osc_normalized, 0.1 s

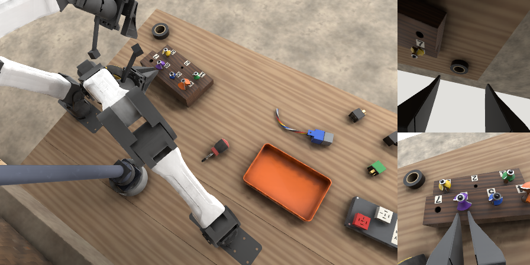R 289 154 81, 74 0 -67, -1 -100 -1, 15. L 327 300 123, 55 1 -84, -10 99 -5, 75. Camera 42 -332 775, 23 32 -92, 64 -76 -10

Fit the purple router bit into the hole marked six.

[-0.047, 0.005, 0.072, 0.008, -0.008, 0.002, -0.55, 0.000, 0.000, 0.000, 0.000, 0.000, 0.000, -1.00]
